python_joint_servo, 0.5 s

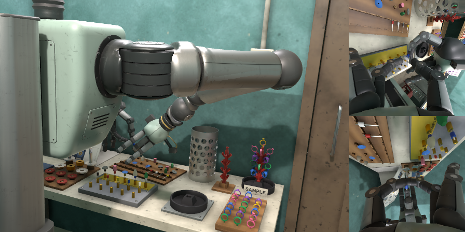R joints 94 47 -114 119 -28 9 -19, 450 -10 125, -1 71 -70, -100 0 1, 0, tips 0 -9 128, 23 91 138, 0 4 130, -23 91 138. L joints 106 46 -118 122 -31 10 -107, 451 26 164, 1 -64 -77, -9 -76 64, 16, tips 0 17 145, 23 -101 130, 0 -16 146, -23 -103 129. Torso joints 725. Base. Camera -531 -540 500, 91 36 -22, 38 -92 5
right.servo_j([1.642, 0.818, -1.987, 2.076, -0.486, 0.151, -0.338])
right.gripper.move(0.000)
right.move_thumb(0.000, -0.009, 0.128)
right.move_index(0.023, 0.091, 0.138)
right.move_middle(0.000, 0.004, 0.130)
right.move_ring(-0.023, 0.091, 0.138)
left.servo_j([1.858, 0.805, -2.067, 2.138, -0.541, 0.182, -1.868])
left.gripper.move(0.016)
left.move_thumb(0.000, 0.017, 0.145)
left.move_index(0.023, -0.101, 0.130)
left.move_middle(0.000, -0.016, 0.146)
left.move_ring(-0.023, -0.103, 0.129)
torso.move(0.725)
base.move(0.000, 0.000, 0.000)

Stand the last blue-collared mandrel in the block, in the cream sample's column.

right.servo_j([1.639, 0.814, -1.986, 2.075, -0.485, 0.145, -0.337])
right.move_thumb(0.000, -0.005, 0.126)
right.move_index(0.023, 0.095, 0.135)
right.move_middle(0.000, 0.001, 0.129)
left.servo_j([1.857, 0.809, -2.068, 2.139, -0.541, 0.182, -1.871])
left.gripper.move(0.015)
left.move_index(0.023, -0.103, 0.129)
left.move_middle(0.000, -0.016, 0.147)
left.move_ring(-0.023, -0.103, 0.128)
